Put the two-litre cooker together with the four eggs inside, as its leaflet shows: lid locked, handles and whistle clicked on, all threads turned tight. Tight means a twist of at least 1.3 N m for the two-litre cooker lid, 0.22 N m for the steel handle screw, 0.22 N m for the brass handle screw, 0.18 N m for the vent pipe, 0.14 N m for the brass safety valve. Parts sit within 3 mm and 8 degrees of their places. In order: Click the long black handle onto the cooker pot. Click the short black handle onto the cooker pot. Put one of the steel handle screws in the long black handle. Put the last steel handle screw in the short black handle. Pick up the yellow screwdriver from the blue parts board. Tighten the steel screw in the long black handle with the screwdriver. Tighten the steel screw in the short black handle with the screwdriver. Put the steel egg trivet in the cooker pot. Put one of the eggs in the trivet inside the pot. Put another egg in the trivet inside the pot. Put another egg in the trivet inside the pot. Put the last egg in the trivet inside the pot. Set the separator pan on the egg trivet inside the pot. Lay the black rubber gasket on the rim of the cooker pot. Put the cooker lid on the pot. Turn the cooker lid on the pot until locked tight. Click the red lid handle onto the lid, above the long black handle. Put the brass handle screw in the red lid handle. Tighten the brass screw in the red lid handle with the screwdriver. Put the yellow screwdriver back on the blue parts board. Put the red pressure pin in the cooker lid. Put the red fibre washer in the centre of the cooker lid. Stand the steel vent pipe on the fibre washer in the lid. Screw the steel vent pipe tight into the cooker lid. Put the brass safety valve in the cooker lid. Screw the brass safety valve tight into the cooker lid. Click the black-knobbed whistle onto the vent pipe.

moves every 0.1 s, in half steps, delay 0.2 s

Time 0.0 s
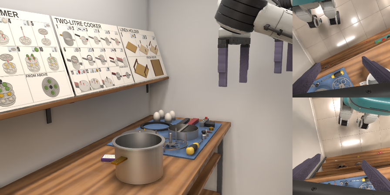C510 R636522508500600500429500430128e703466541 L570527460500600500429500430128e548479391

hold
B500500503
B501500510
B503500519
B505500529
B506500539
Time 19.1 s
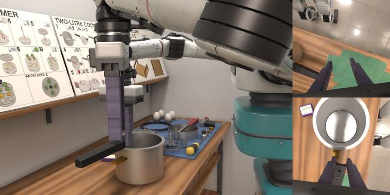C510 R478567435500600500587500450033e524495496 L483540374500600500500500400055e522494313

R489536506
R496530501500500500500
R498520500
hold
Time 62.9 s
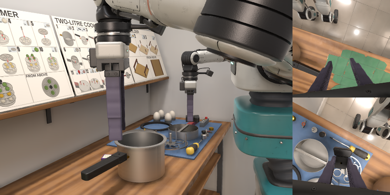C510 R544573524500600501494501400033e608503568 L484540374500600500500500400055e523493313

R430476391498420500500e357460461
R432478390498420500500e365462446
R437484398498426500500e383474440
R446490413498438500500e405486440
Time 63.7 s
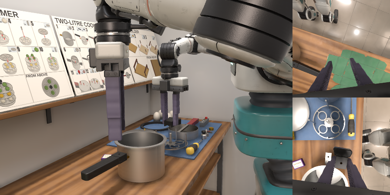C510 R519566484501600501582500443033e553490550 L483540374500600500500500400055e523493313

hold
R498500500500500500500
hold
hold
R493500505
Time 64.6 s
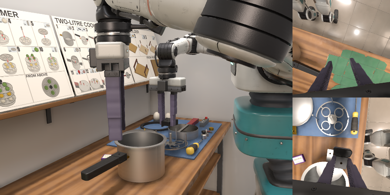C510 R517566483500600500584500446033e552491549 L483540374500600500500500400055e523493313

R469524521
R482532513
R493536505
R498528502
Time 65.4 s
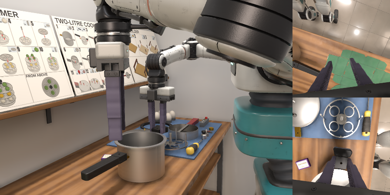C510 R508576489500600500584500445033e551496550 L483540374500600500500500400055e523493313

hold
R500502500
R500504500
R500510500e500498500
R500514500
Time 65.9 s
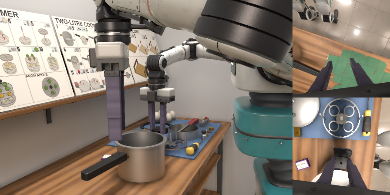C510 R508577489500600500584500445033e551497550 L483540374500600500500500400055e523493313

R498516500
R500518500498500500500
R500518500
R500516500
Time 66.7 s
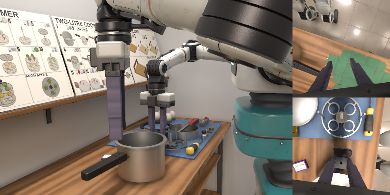C510 R508581489500600500584500445033e551499550 L484540374499600500500500400055e523493313

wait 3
R500520500
R500516500
R500508500
R500500500
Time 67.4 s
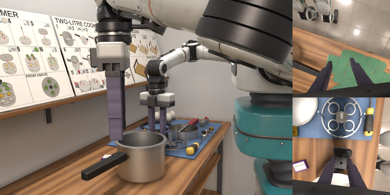C510 R508581489500600500584500445033e550499549 L484540374499600500500500400055e523493313

R500496500
R500494500
R500492500
hold
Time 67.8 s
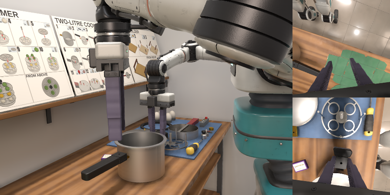C510 R508581489500600500584500445033e551499550 L483540374500600500500500400055e523493313

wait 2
R500498498
R500500500
R500502500
R500502498498500500513
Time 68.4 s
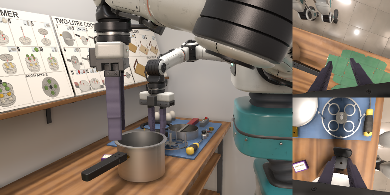C510 R508581490501600500584500445033e550498549 L483540374500600500500500400055e523493313

hold
R500500498
hold
hold
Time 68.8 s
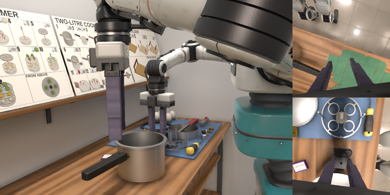C510 R508581490500600500584500445033e551499550 L483540374500600500500500400055e523493313

hold
hold
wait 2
R500492500
R500478502
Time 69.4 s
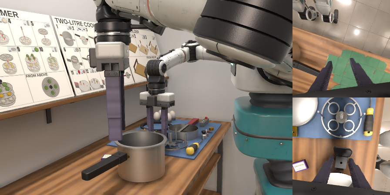C510 R508581489500600499584499445046e551499550 L483540374500600500500500400055e523493313

R503460504
R505450509e513470506
R518452528
R531462550500498500500
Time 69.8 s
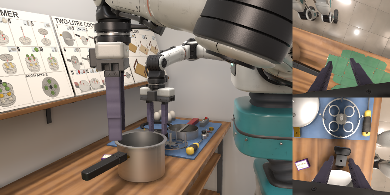C510 R508575490500600499584499445046e552497550 L483540374500600500500500400055e523493313

R545484575
R555502593500496500473
R563512602
R565514604502498498500
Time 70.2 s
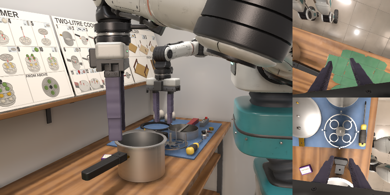C510 R516569503500600499584500446046e563494558 L483540374500600500500500400055e523493313

R563516604502498498500
R563516604502496500500
R563516606502496500500
R563516604
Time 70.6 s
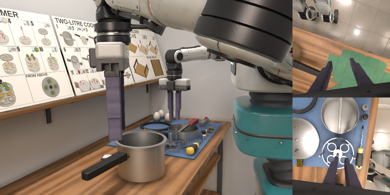C510 R530572525500600499585500448019e589499567 L483540374500600500500500400055e523493313

R563516604502498498500
R563514604502496498500
R563514606e584522476
R565516606502498500500e573522476
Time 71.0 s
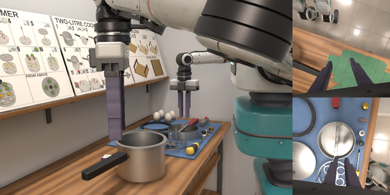C510 R544575548500600499587499450019e614505567 L483540374500600500500500400055e523493313

R563516604500496500500e563522475
R563514604
R563516604502496500500
R563516604
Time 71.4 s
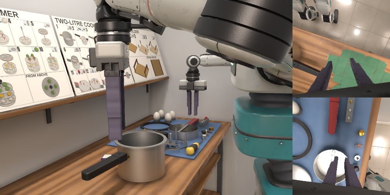C510 R558579571500600498588500452019e631509562 L483540374500600500500500400055e523493313

R556512595502498500500
R548510582502498500500e504506497
R534508558
R521506535
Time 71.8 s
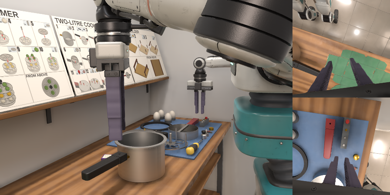C510 R571582593500600498589500454019e637510559 L484540374500600500500500400055e523493313

R508502517
hold
hold
hold
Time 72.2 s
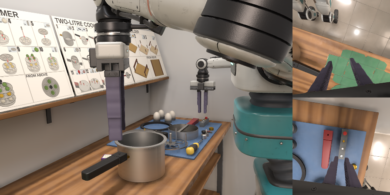C510 R575583600500600499589500454019e637511558 L484540374500600500500500400055e523493313

hold
R500508498
R500518498
R502528498502498500500
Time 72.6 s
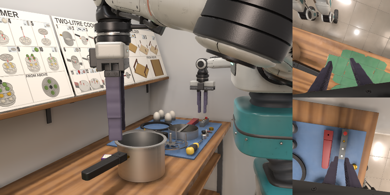C510 R575583600500600500589500454019e637511558 L483540374500600500500500400055e523493313

R502536498
R502538498
R500536498
R500530498
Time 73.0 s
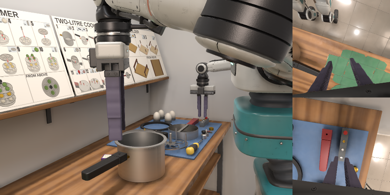C510 R575589599500600500589500455019e637511558 L483540374500600500500500400055e523493313

R500522500500500500500
R500514500
R500508500
R500504500
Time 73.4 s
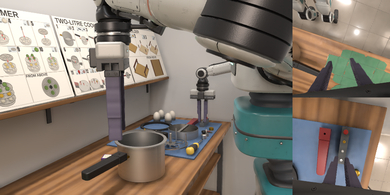C510 R575595599500600500589500455019e636510559 L483540374500600500500500400055e523493313

hold
hold
R500500500500500500481
hold
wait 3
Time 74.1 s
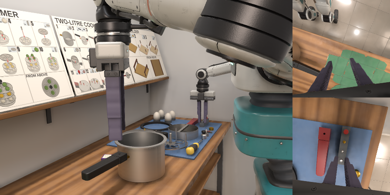C510 R575596599500600500589500455019e636510559 L483540374500600500500500400055e523493313

hold
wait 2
R500492500
R500480500
R500464498
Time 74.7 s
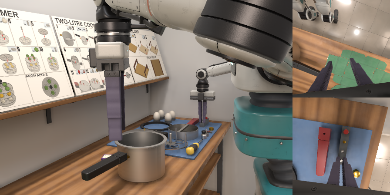C510 R575596599500600500589500455008e636510559 L483540374500600500500500400055e523493313

R495452495500498500500e507510495
R487450478500490498500e504510497
R476456459500480498500
R460466433500468498500
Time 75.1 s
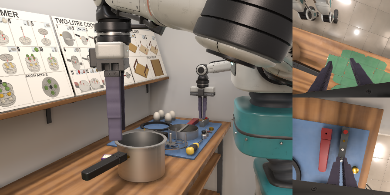C510 R575589598500600500590500455008e637511558 L483540374500600500500500400055e523493313

R448474414498460500500
R440478403498454500500
R437478398498452500500
R437480396498450500500
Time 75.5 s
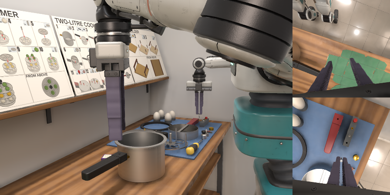C510 R566581585501600501597500476008e637510559 L484540374500600500500500400055e523493313

R437480396498450500500
R437480396498452500500
R437480396498452500500
R437478396498450500500
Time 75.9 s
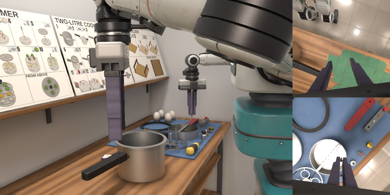C510 R553576562500600501599499514008e628508563 L483540374500600500500500400055e523493313

R437478396498450500500e401476514
R435480398498452500500e392468507
R435480398498452500500
R437478398498452500500
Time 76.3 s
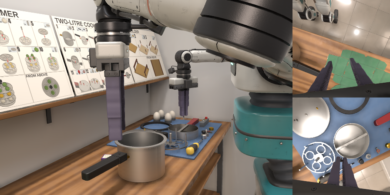C510 R539572540501600501587499549008e608503568 L483540374500600500500500400055e523493313

R437478396498452500500
R437480398498452500500
R437480396498450500500e387474457
R437482396498450500500e392472446
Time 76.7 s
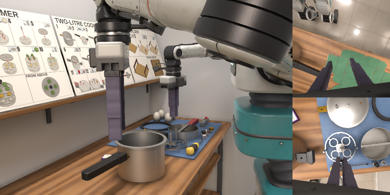C510 R525567517501600501564498577008e582496565 L483540374500600500500500400055e523493313

R435482396498452502500e398478437
R435488396498452502500e406486430
R437494398498450500500e410494422
R437498396498450500500e418500416
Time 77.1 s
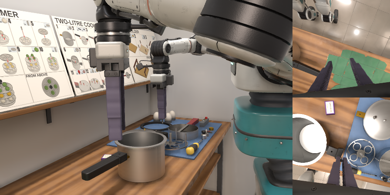C510 R511563494501600501531499595008e557491553 L483540374500600500500500400055e523493313

R435500396498450502500e425504409
R435500396498450502500e432506402
R435500396498452502500e442506399
R436504400498454502500
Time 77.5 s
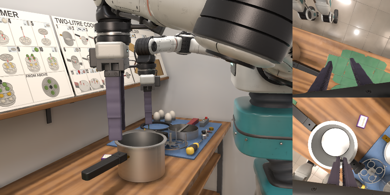C510 R498562472501600501493499600008e538490534 L483540374500600500500500400055e523493313

R441510407498456502500
R452520428498464502500
R465526450498474502500
R478528475498486502500
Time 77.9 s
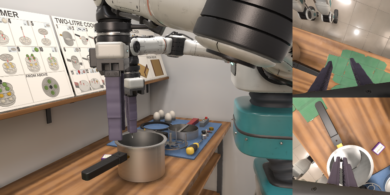C510 R484563449502600501459500591008e526493511 L483540374500600500500500400055e523493313

R491524491
R498514500500498502500
hold
hold
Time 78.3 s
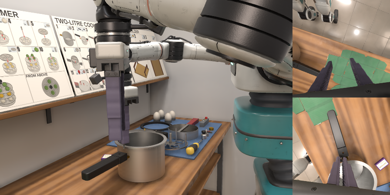C510 R480568442501600500448501585008e524498502 L483540374500600500500500400055e523493313

hold
R494500499500502500500
R487500496
R485504494
